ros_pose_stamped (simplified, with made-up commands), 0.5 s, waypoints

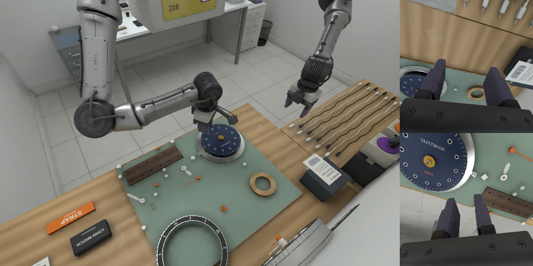R 327 -97 180, 0 0 -100, 54 -84 0, 25. L 451 247 191, 0 0 -100, 100 9 0, 60. Base. Camera 736 -409 756, -52 37 -77, 56 83 2
right_pose: {position: {x: 0.3270, y: -0.0968, z: 0.1802}, orientation: {x: 0.960, y: 0.281, z: -0.001, w: 0.001}}
right_gripper: {position: 0.0253}
left_pose: {position: {x: 0.4512, y: 0.2475, z: 0.1913}, orientation: {x: -0.676, y: -0.737, z: -0.001, w: 0.002}}
left_gripper: {position: 0.0600}
base: {forward: 0.0000, left: 0.0000, turn_left: 0.000}

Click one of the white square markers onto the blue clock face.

right_pose: {position: {x: 0.3267, y: -0.1580, z: 0.1223}, orientation: {x: 0.850, y: 0.526, z: 0.000, w: -0.001}}
left_pose: {position: {x: 0.4501, y: 0.2477, z: 0.1910}, orientation: {x: -0.676, y: -0.737, z: -0.001, w: 0.003}}
base: {forward: 0.0000, left: 0.0003, turn_left: 0.000}
